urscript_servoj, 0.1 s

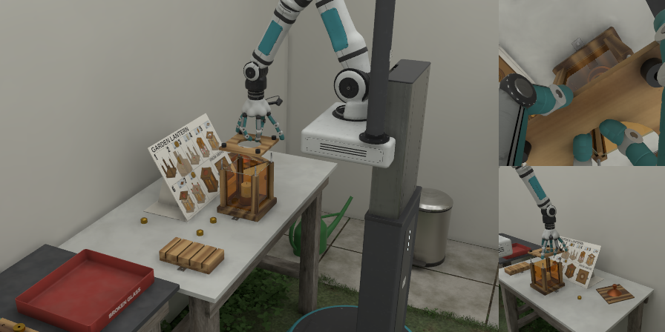R joints 6 18 132 -1 29 -95, 441 -41 265, 0 -1 -100, -1 100 -1, 35, tips 0 -26 146, 91 -30 145, 14 21 145, -14 21 146, -90 -29 145. Torso joints 839. Base. Camera -481 1839 1073, 41 -82 -41, -89 -45 -1
servoj([0.1012, 0.3194, 2.3052, -0.0253, 0.5112, -1.6573])
rq_move(199)
set_thumb([0.000, -0.026, 0.146])
set_index([0.091, -0.030, 0.145])
set_middle([0.014, 0.021, 0.145])
set_ring([-0.014, 0.021, 0.146])
set_little([-0.090, -0.029, 0.145])
set_torso([0.839])
set_base([0.000, 0.000, 0.0000])

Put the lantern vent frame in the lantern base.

servoj([0.0644, 0.3796, 2.3038, -0.0040, 0.4520, -1.6359])
rq_move(223)
set_thumb([0.000, -0.005, 0.135])
set_middle([0.012, 0.004, 0.137])
set_ring([-0.011, 0.002, 0.137])
set_little([-0.089, -0.029, 0.145])
set_base([0.000, 0.000, 0.0003])
